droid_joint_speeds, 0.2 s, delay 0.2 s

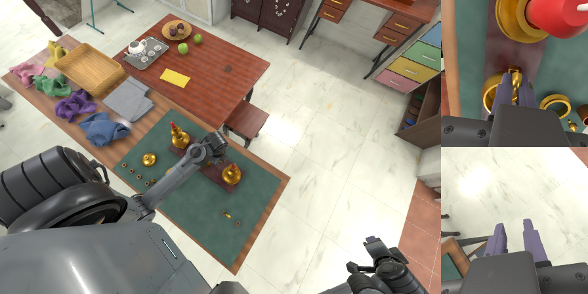R joints 1 -1 21 113 -6 -79 2, 509 -403 316, 54 -17 -82, -29 -96 0, 26. L joints -13 -2 0 113 -12 -100 -69, 356 221 199, 0 -1 -100, -98 -18 0, 11. Torso joints 670. Base. Camera 199 40 978, 25 26 -93, 72 -70 0

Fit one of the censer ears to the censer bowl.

[0.00, 0.00, 0.00, 0.00, 0.00, 0.00, 0.00, 0.72, -0.01, 0.01, 0.00, -0.01, 0.00, 0.02, 0.00, 1.00, 0.000, 0.000, 0.000, 0.00]
